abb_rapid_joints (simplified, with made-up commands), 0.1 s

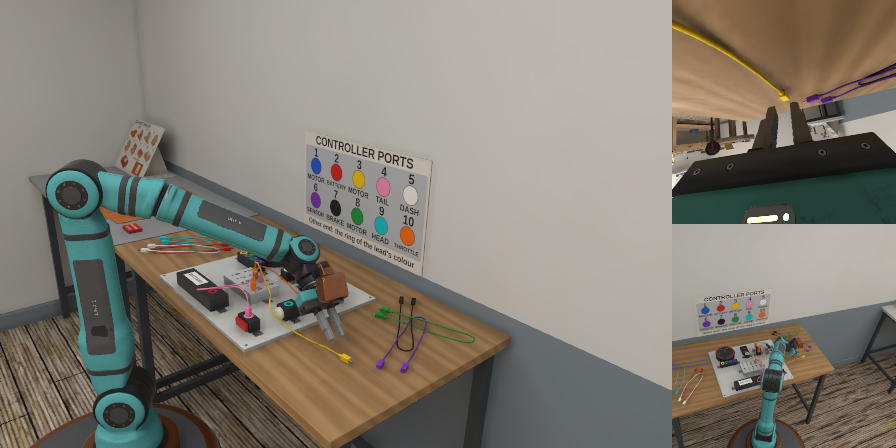R joints 41 -8 123 -56 55 94, 378 -475 50, -19 -73 -66, 97 -26 0, 19. Base. Camera -463 -1189 725, 72 61 -33, 66 -75 3
MoveAbsJ [40.9,-8.5,123.0,-56.0,54.9,94.0], v10, fine, tool0;
g_MoveTo 18.8;
Set_base [0.0,0.0,0.0];

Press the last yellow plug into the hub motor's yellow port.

MoveAbsJ [41.3,-8.7,123.5,-56.1,53.6,93.1], v20, fine, tool0;
Set_base [-0.1,-0.1,0.0];
